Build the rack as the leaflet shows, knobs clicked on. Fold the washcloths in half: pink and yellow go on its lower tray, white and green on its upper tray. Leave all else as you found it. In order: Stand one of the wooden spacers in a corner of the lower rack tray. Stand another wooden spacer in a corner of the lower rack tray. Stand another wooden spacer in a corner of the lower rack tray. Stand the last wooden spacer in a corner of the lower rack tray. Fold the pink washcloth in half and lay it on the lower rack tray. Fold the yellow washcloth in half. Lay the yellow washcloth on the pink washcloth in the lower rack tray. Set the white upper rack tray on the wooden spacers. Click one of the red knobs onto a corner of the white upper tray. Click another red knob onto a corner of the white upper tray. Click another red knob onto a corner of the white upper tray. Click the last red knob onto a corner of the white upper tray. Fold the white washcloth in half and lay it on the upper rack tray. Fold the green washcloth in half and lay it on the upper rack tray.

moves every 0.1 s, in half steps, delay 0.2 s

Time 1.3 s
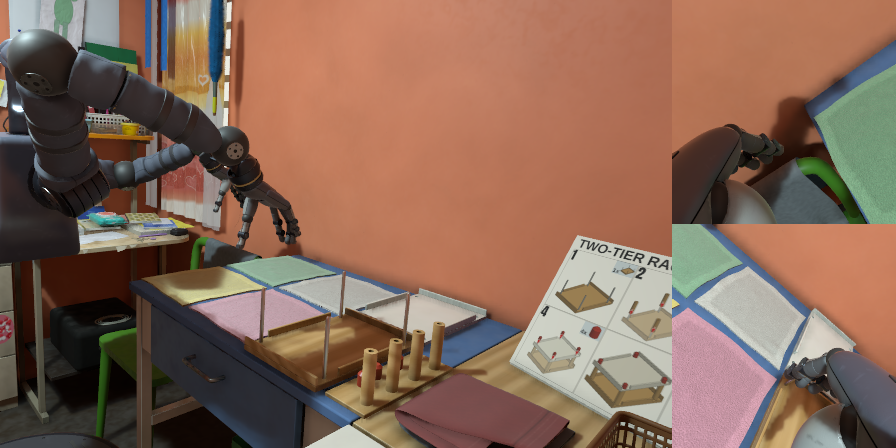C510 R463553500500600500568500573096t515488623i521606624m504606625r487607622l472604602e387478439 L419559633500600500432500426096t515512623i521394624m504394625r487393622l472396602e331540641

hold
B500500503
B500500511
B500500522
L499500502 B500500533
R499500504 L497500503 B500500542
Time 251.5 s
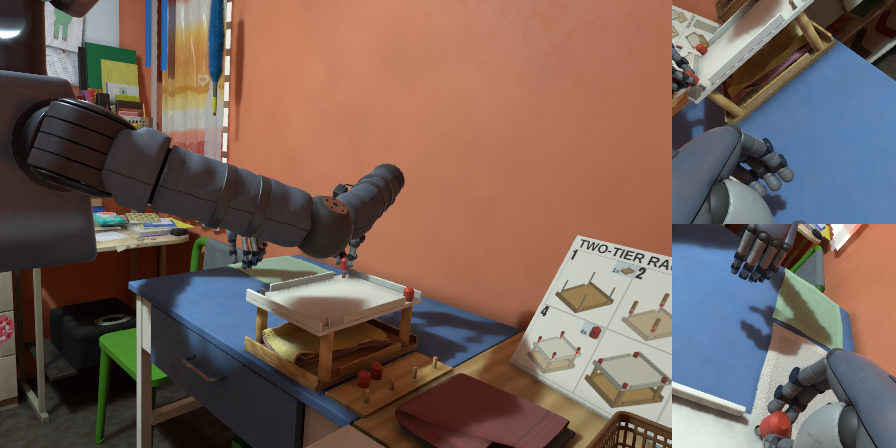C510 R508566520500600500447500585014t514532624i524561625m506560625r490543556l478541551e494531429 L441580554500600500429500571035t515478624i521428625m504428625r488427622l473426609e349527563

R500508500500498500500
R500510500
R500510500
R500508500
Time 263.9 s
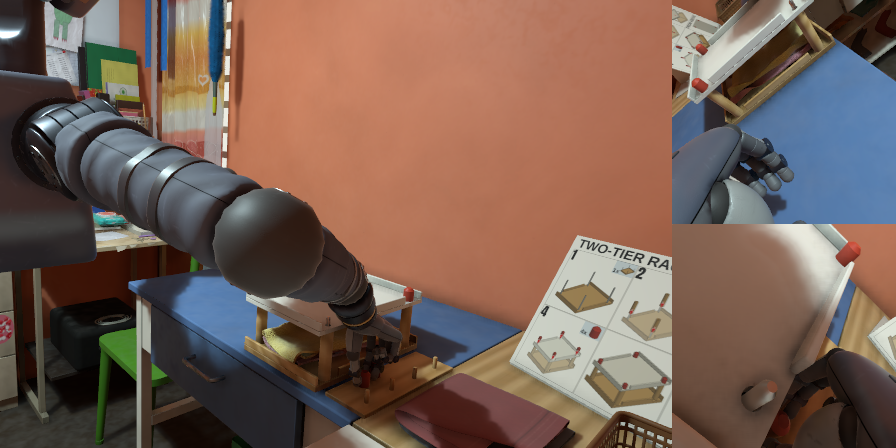C510 R517598445500600500562500578021t515529624i524565625m506565626r490540566l479539560e484520353 L441580554500600500429500571035t515478624i521428625m504428625r488427622l473426609e349527563

Rt500501500i500499500m500499500
Rt500505498i499499499m500498498l500500499
Rt501510497i499497499m500497498r500500497l500500497
Rt501513496i499495498m500495497l501500497
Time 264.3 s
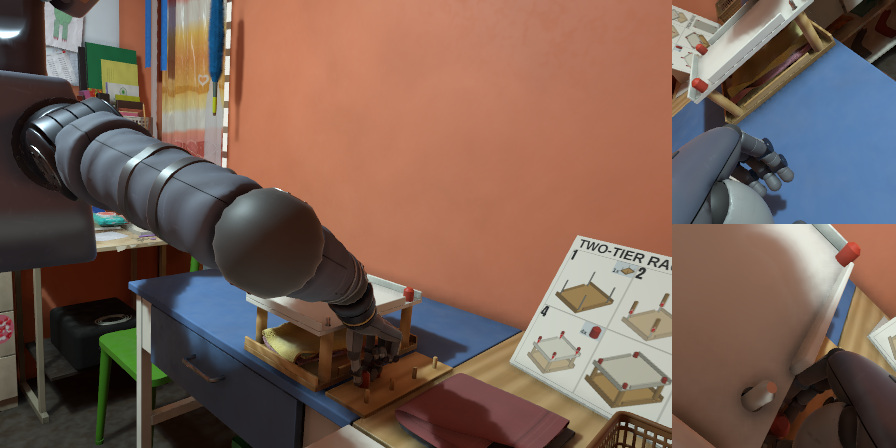C510 R517598445500600500562500578016t515530625i524561626m506561626r490540566l479539560e484520353 L441580554500600500429500571035t515478624i521428625m504428625r488427622l473426609e349527563

Rt501511497i499494498r500500497
Rm500494498r500500497l501501497
hold
Rr500500497
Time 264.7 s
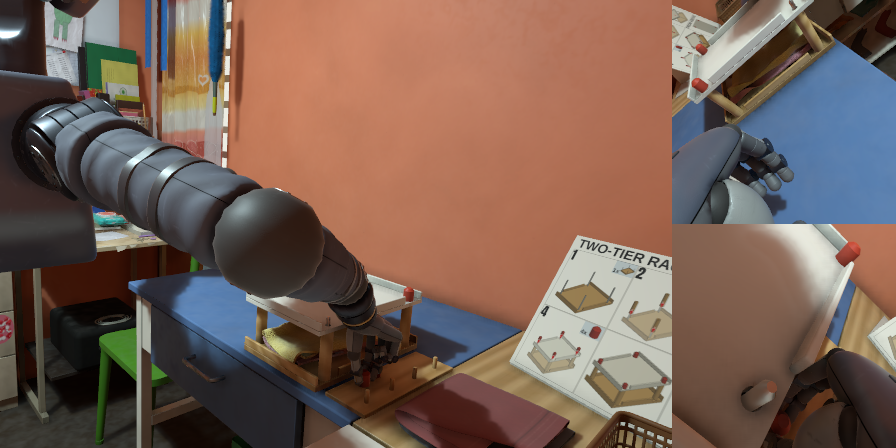C510 R517598445500600500562500578014t515532624i524562625m506561625r490540563l479539557e484520353 L441580554500600500429500571035t515478624i521428625m504428625r488427622l473426609e349527563

Rm499495498r500500497l500500498
hold
R500494500r500501497l500500498
R500484500
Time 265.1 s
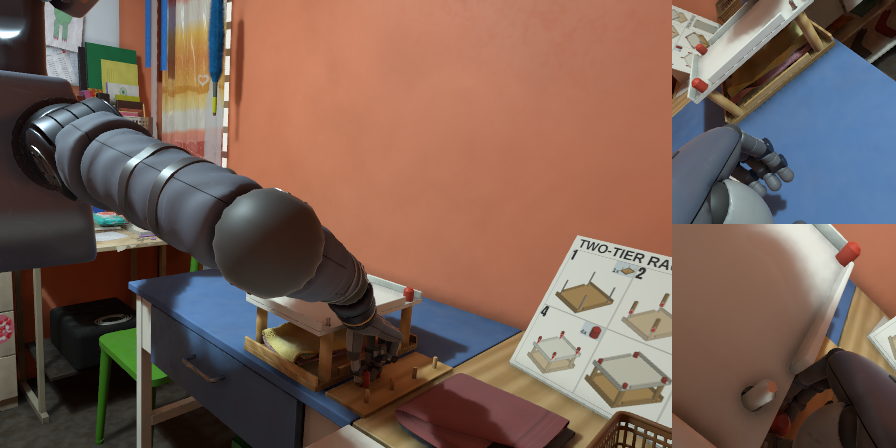C510 R517598445500600500562500578014t515532624i524562625m507560625r490540560l479540554e484520353 L441580554500600500429500571035t515478624i521428625m504428625r488427622l473426609e349527563

R501464498
R501442498t500511497r500501499l500501499
R501428498500496500500
R501426498500492500500
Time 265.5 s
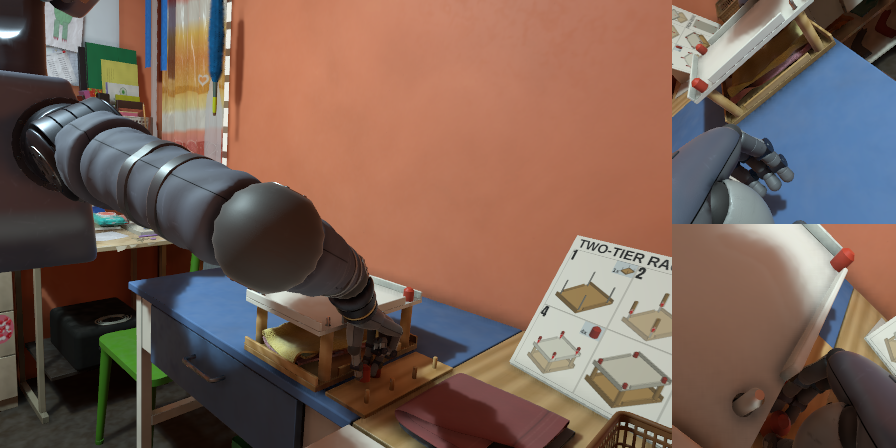C510 R517594445500600500562500578014t515532624i524562625m506560625r490541557l479540552e484518352 L442580554500600500429500571035t515478624i521428625m504428625r488427622l473426609e349527563

R500424500500490500500r499501499l500501499
R500426500500488500500
R497426503500486500500
R493430506498482501500
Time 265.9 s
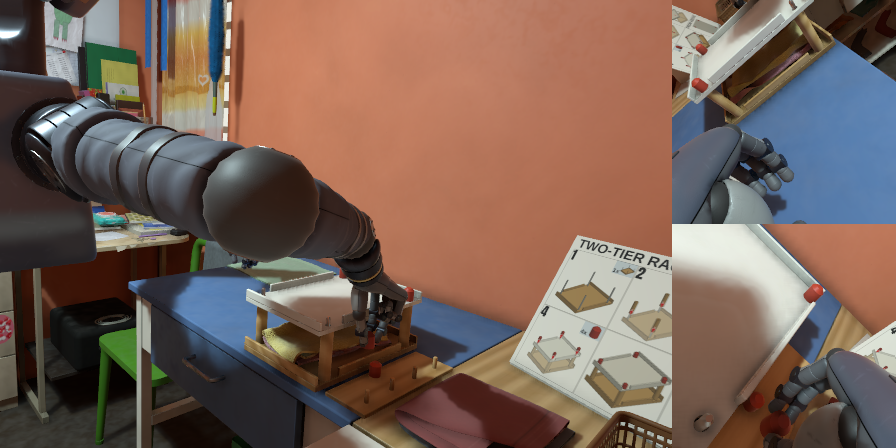C510 R517577445500600500558500581014t515532624i524562625m506560625r490542556l478541551e482511349 L441580554500600500429500571035t515478624i521428625m504428625r488427622l473426609e349527563

R483446513498476501500
R467470523500470500500
R454488531500466500500
R451498534501466502500
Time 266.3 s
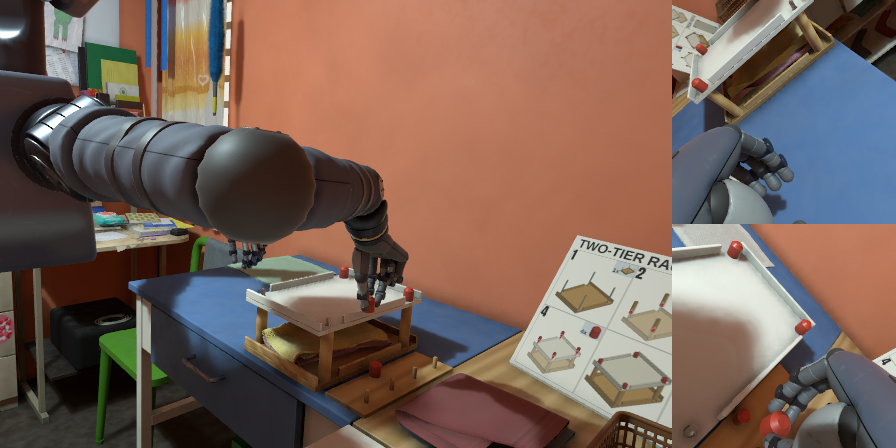C510 R515563446500600500546500589014t515532624i524562625m506560625r490542556l478542551e482508348 L441580554500600500429500571035t515478624i521428625m504428625r488427622l473426609e349527563

R451500534501466502500
R453500533500466500500
R453500533500464500500
R451500535500464500500e518528530
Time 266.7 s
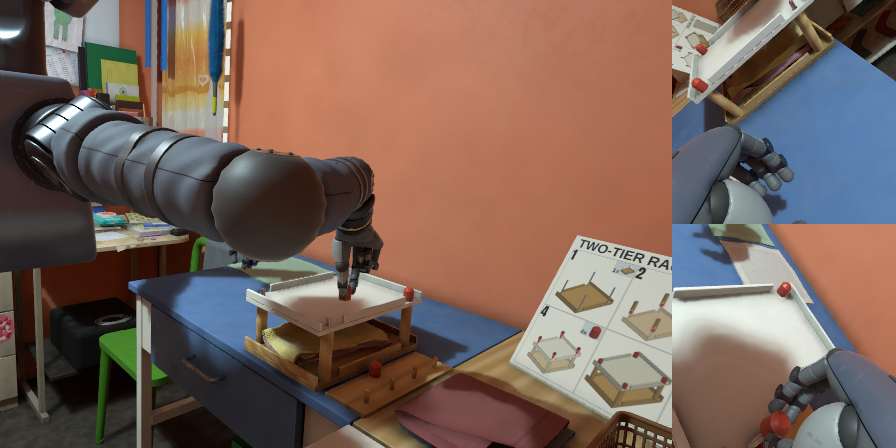C510 R505561453500600500522500598014t515532624i524562625m506560625r490542556l478542551e484513352 L441580554500600500429500571035t515478624i521428625m504428625r488427622l473426609e349527563

R451500535500466500500e519526534
R451500534501466502500
R451500534501464502500
R451500534500464500500
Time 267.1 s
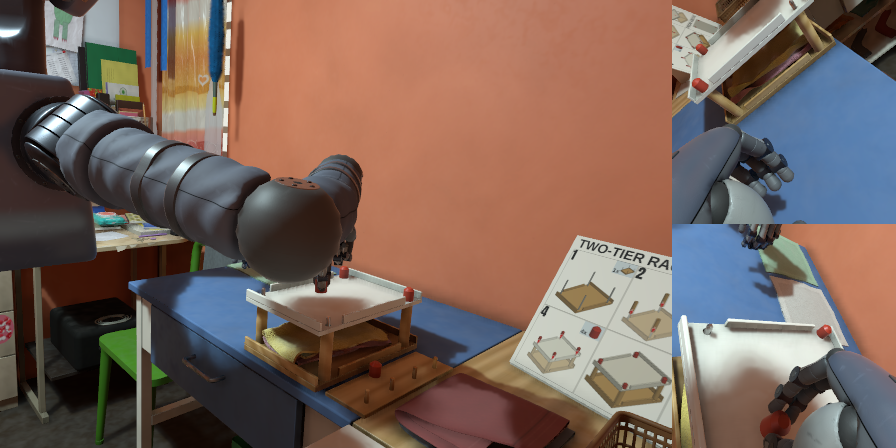C510 R494561461500600500495500600014t515532624i524562625m506560625r490542556l478542551e488519359 L442580554500600500429500570035t515478624i521428625m504428625r488427622l473426609e349527563

R453500533500466500500
R453500533500466500500
R451500534500466500500
R451500534501466502500
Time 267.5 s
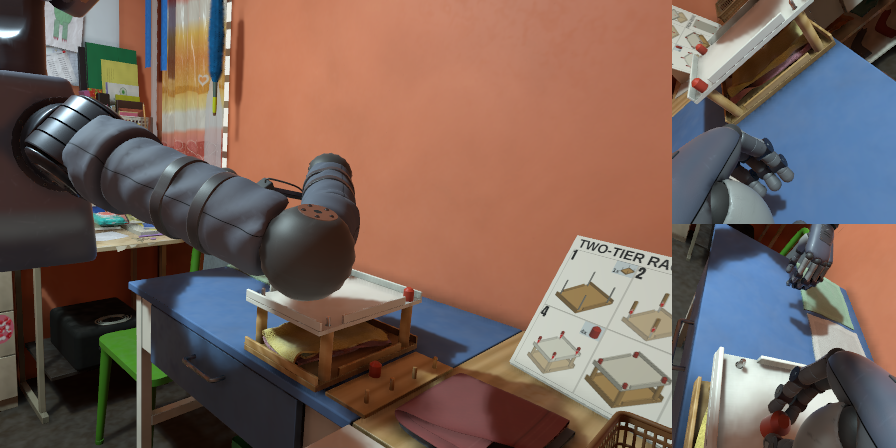C510 R484561467500600500471500596014t515532624i524562625m506560625r490542556l478542551e492526368 L442580554500600500429500571035t515478624i521428625m504428625r488427622l473426609e349527563

R453500533501466502500
R456502530500468500500
R465508524500474500500
R477520514500484500500
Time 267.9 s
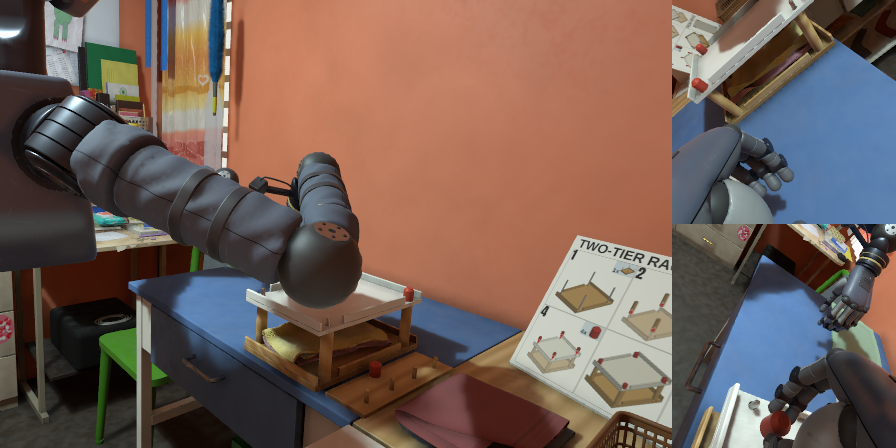C510 R474562475500600500447500585014t515532624i524562625m506560625r490542556l478542551e495533381 L441580554500600500429500571035t515478624i521428625m504428625r488427622l473426609e349527563

R489522507502492499500
R496518501
R500510500500500500500
R500504500
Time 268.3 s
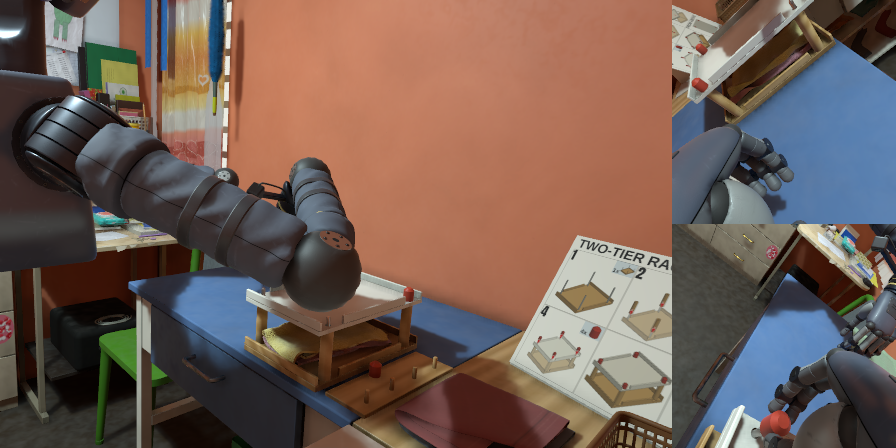C510 R467564479500600500433500574014t515532624i524562625m506560625r490542556l478542551e495536388 L441580554500600500429500571035t515478624i521428625m504428625r488427622l473426609e349527563

hold
hold
hold
hold
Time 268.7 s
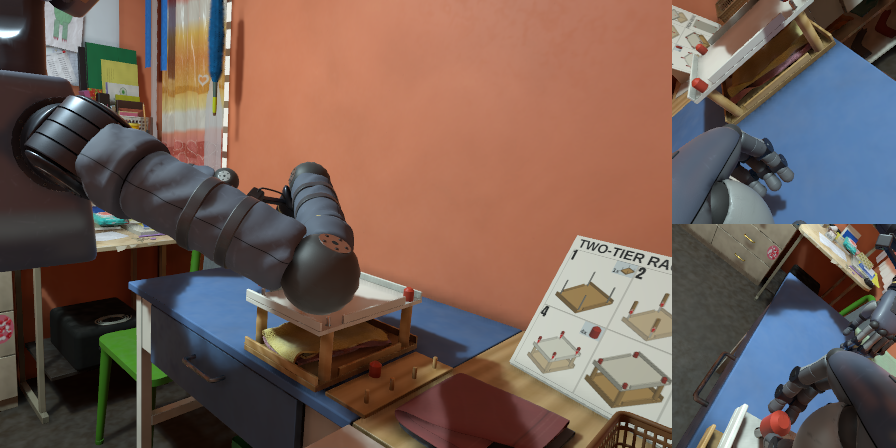C510 R467566479500600500433500574014t515532624i524562625m506560625r490542556l478542551e495537388 L441580554500600500429500571035t515478624i521428625m504428625r488427622l473426609e349527563

R501500498
R501502498
R501504498
R500506500
R500508500
R500508500
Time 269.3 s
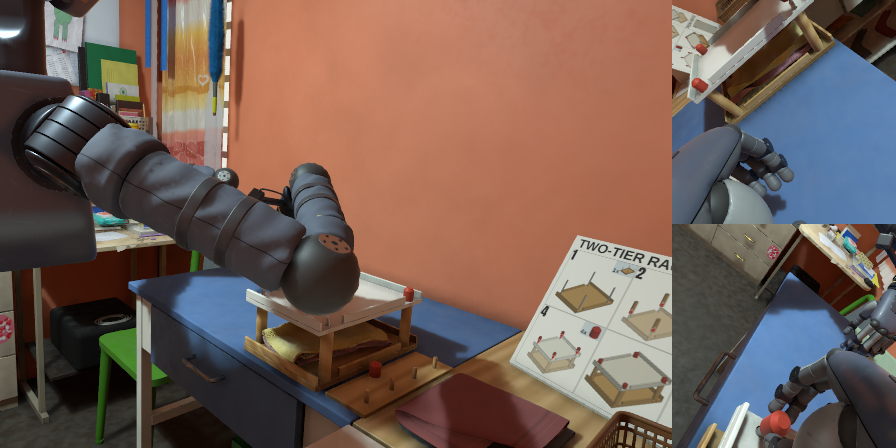C510 R467567479500600500433500574014t515532624i524562625m506560625r490542556l478542551e495537387 L441580554500600500429500571035t515478624i521428625m504428625r488427622l473426609e349527563

R500508500
R500510500
R499510498
R500508500
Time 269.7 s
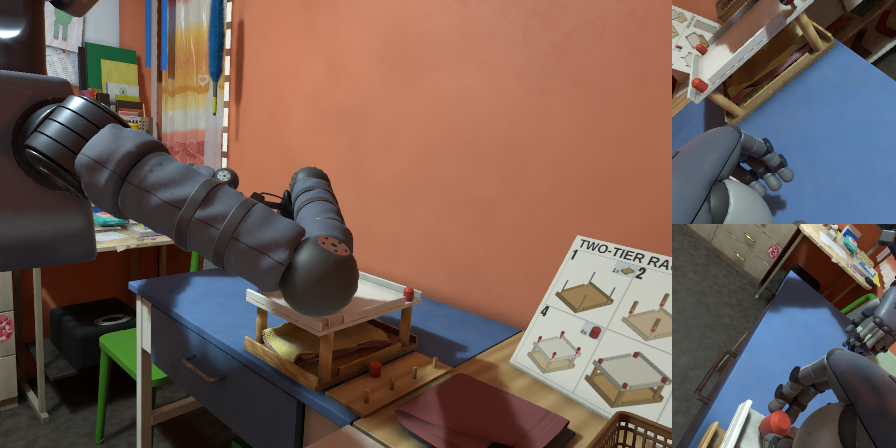C510 R467568479500600500433500574014t515532624i524562625m506560625r490542556l478542551e495538387 L441580554500600500429500571035t515478624i521428625m504428625r488427622l473426609e349527563

R500508500
R500510500
R500508500
R500506500
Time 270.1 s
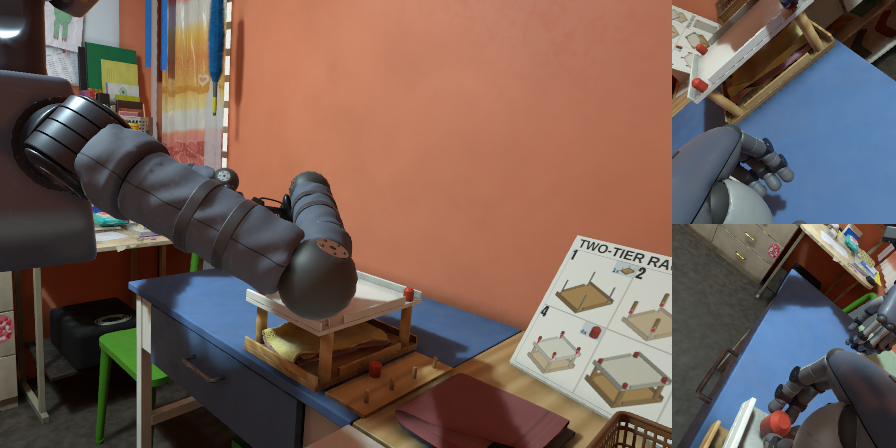C510 R467571479500600500433500574014t515532624i524562625m506560625r490542556l478542551e494538387 L441580554500600500429500571035t515478624i521428625m504428625r488427622l473426609e349527563

hold
R499504498
hold
Ri499494499m500496499r500501500
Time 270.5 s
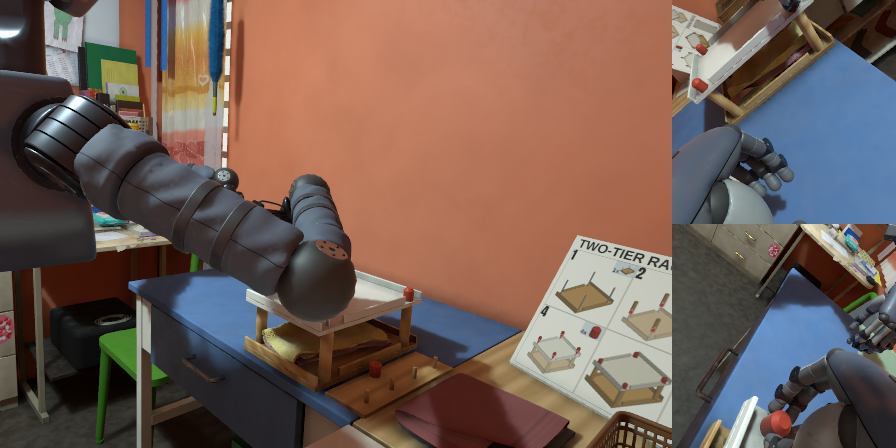C510 R467572479500600500433500574014t515532624i524561625m506560625r490542556l478542551e494539386 L441580554500600500429500571035t515478624i521428625m504428625r488427622l473426609e349527563

R499506498t502518494i499490497m500493497r500501501l501500501
R499510498t503526489i498486495m500489495
R499514498t504527489m500488495
R499514498i497486495r500500499
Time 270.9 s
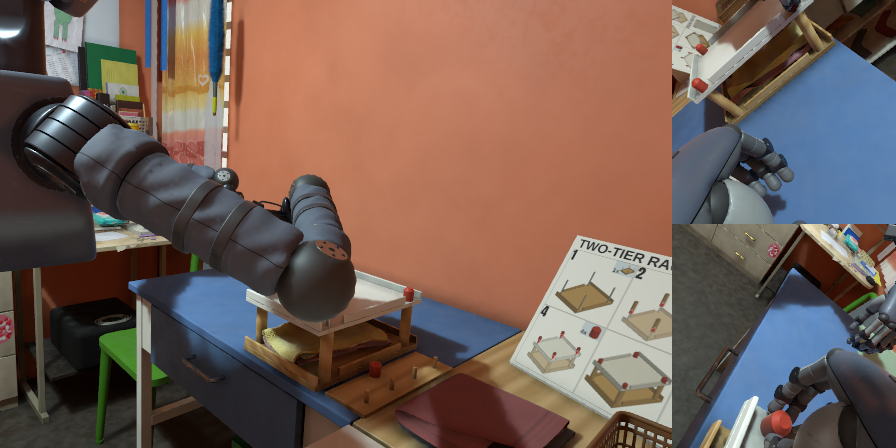C510 R467572479500600500433500574013t514532624i524561625m506560625r490543556l478542551e494539386 L441580554500600500429500571035t515478624i521428625m504428625r488427622l473426609e349527563

R499514498l500500499
hold
R499516498
hold
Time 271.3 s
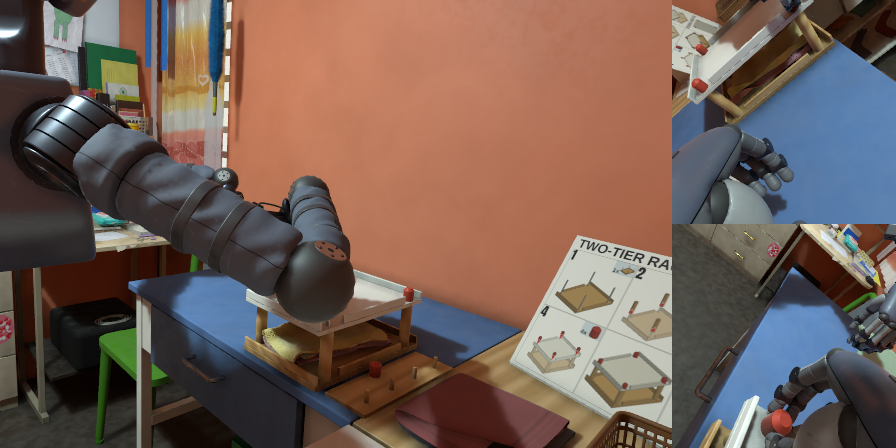C510 R467572479500600501433500574012t514533624i524561625m507560625r490543556l478542551e494539386 L441580554500600500429500571035t515478624i521428625m504428625r488427622l473426609e349527563

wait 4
R499516498
hold
hold
Rt506526489
hold
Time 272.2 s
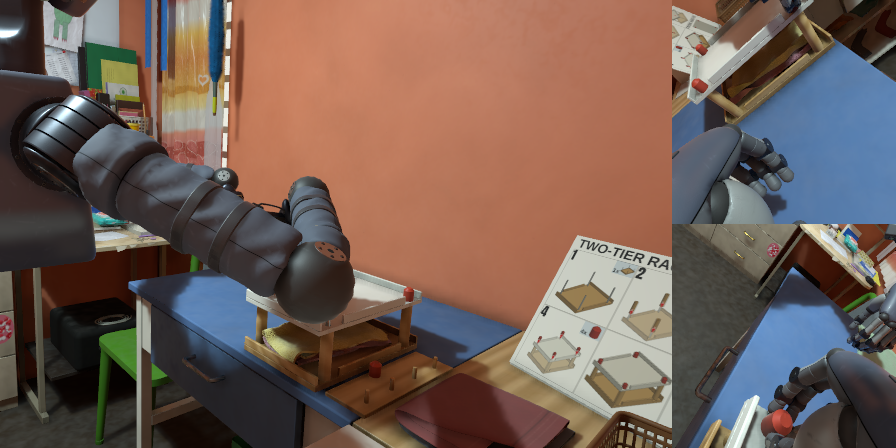C510 R467573479500600501433499574012t514533624i524561625m507559625r490543556l478542551e494539386 L441580554500600500429500571035t515478624i521428625m504428625r488427622l473426609e349527563

hold
R499510498
R499504498
R499500498
R499496498
R499492498
R499488498
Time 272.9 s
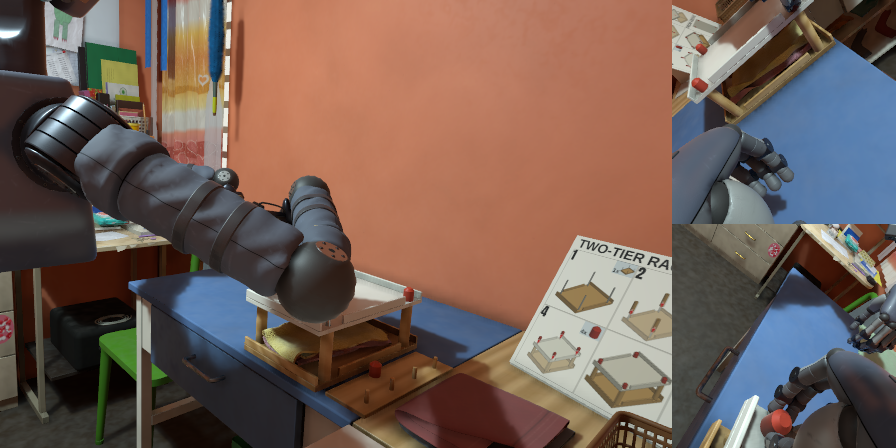C510 R467572479500600500433500574012t515533623i524561625m507560625r490543556l478542551e494539386 L441581554500600500429500571035t515478624i521428625m504428625r488427622l473426609e349527563

R499488498
hold
hold
hold
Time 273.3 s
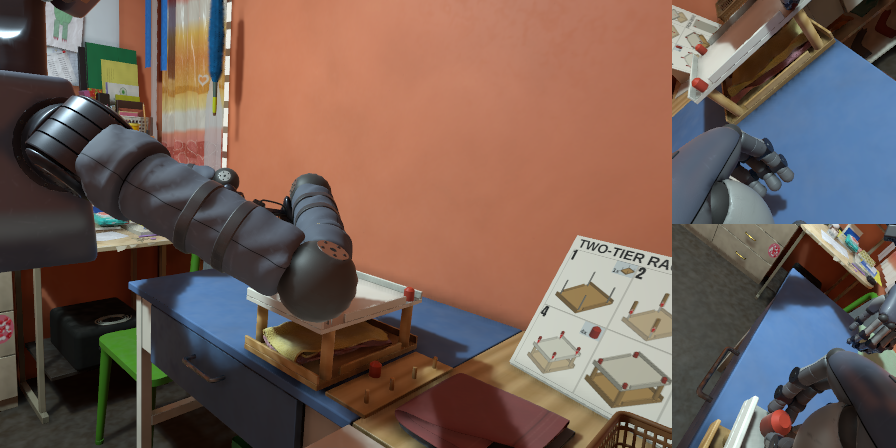C510 R468571479500600500433500574012t515533624i524561625m507559625r490543556l478542551e494539386 L442580554500600500429500571035t515478624i521428625m504428625r488427622l473426609e349527563

hold
R496498501
R496500501
R498502499
R498502499
R498502501
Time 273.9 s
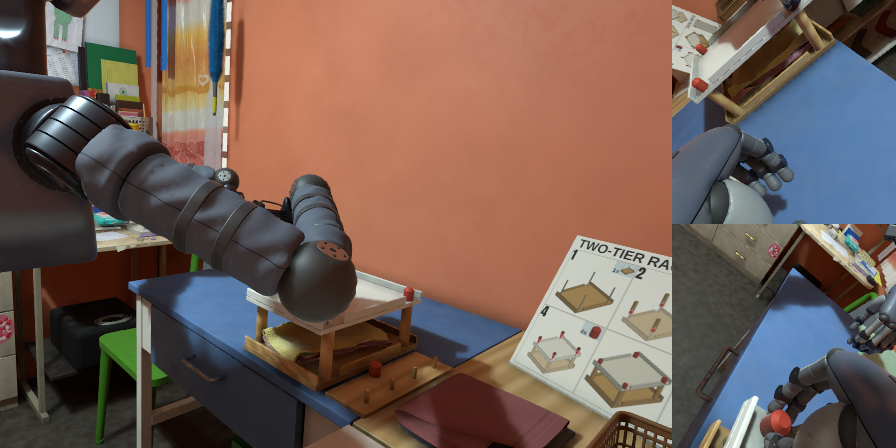C510 R467572479500600500433500574012t515533624i524561625m507559625r490543556l478542551e494539386 L442580554500600500429500571035t515478624i521428625m504428625r488427622l473426609e349527563

R500502500
hold
Rt506524491i498487495m499491496
Rt505519494i498489496m499493497
Rt505520493
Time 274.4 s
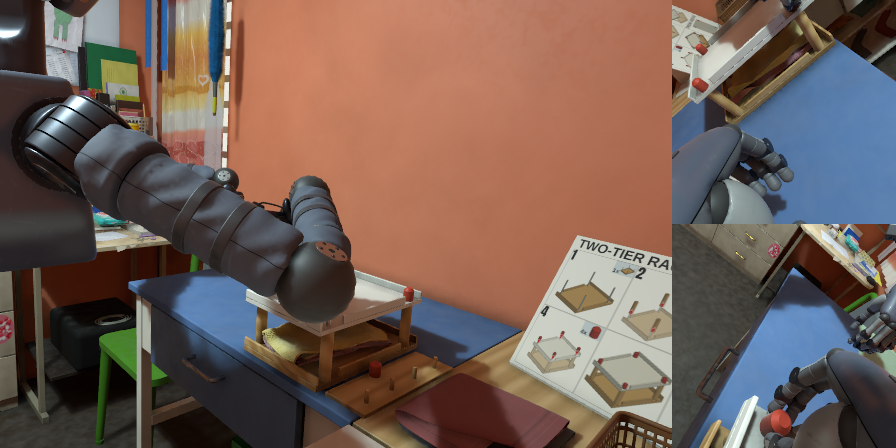C510 R467572479500600500433500574012t515533624i524561625m507559625r490543556l478542551e494539386 L441580554500600500429500571035t515478624i521428625m504428625r488427622l473426609e349527563

Rt504517495i498491497m500494498
Rt501506498i500497499m500498499
Rt500499500i500501500m500501500
Rt500498500i500502500m500502500
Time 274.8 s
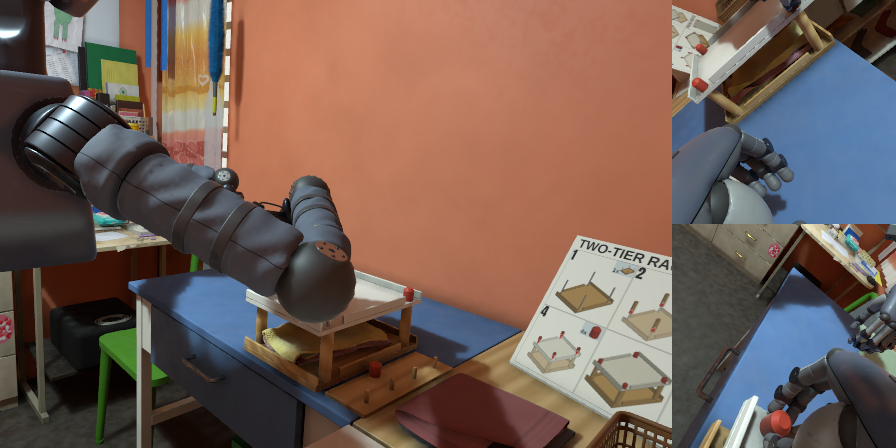C510 R467572479500600500433500574013t515532624i524561625m506559625r490543556l478542551e494539386 L441580554500600500429500571035t515478624i521428625m504428625r488427622l473426609e349527563

Rt500498500i500503500m500503500
Rt500497500i500504500m500504500
Rt500494500i500507500m500508500r500498504l500498504
Rt500495500i500505500r500499504l500499503
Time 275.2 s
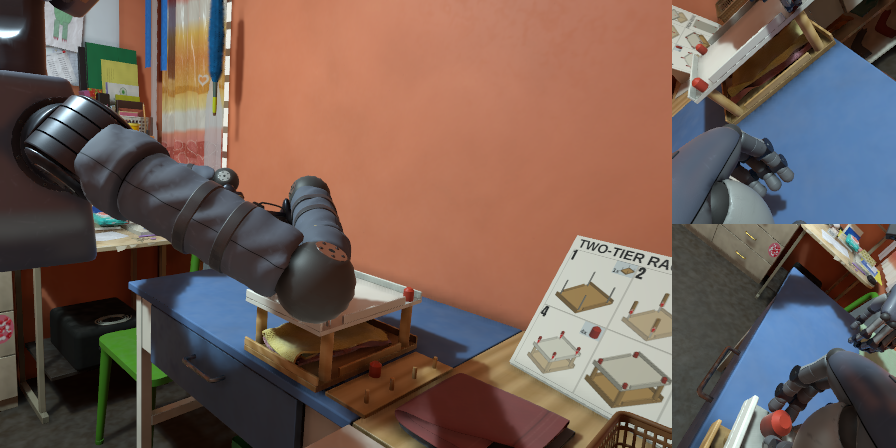C510 R467572479500600500433500574018t515530624i524563625m506561625r490543556l478542551e494539386 L441580554500600500429500571035t515478624i521428625m504428625r488427622l473426609e349527563

Rt500497500r500498507l501498506
Rl501500503
Rr500500504l500500503
Rr500500502l500500502
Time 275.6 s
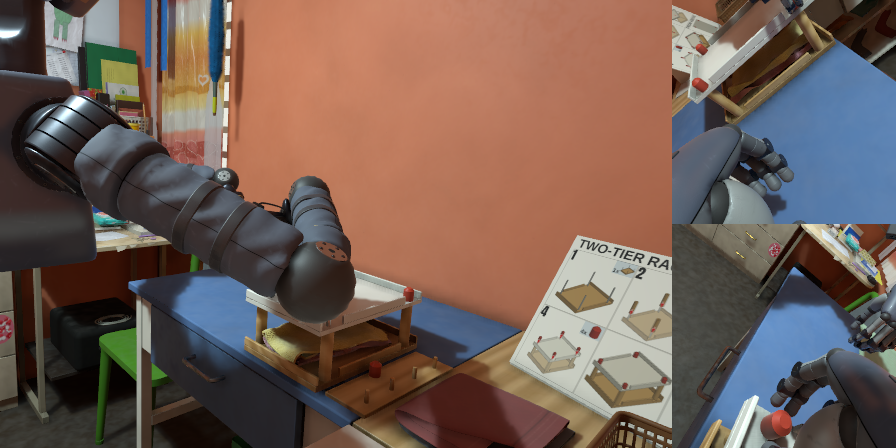C510 R467572479500600500433500574030t515524624i524569625m506569625r490541562l478540556e494539386 L441580554500600500429500571035t515478624i521428625m504428625r488427622l473426609e349527563

Rr500500502
Rr500500502
Rl500500501
Rr500500501
R500490500
R501476498l501499501
